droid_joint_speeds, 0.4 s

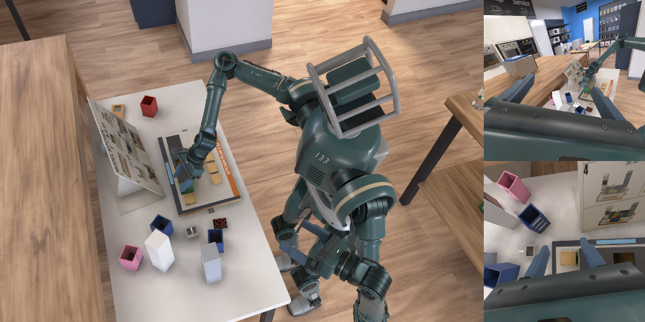R joints 98 49 -119 111 -128 50 70, 528 -200 152, 55 10 -83, 17 -98 0, 60. L joints 15 47 52 132 -60 83 -32, 305 288 508, 57 -82 -7, -76 -50 -43, 110. Torso joints 487. Base. Camera 589 669 1411, -20 -57 -80, -95 31 2

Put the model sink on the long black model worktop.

[0.01, 0.02, -0.04, -0.05, 0.12, -0.47, -0.70, 0.45, 0.00, 0.00, 0.00, 0.00, 0.00, 0.00, 0.00, 0.00, 0.000, 0.000, 0.000, 0.000]
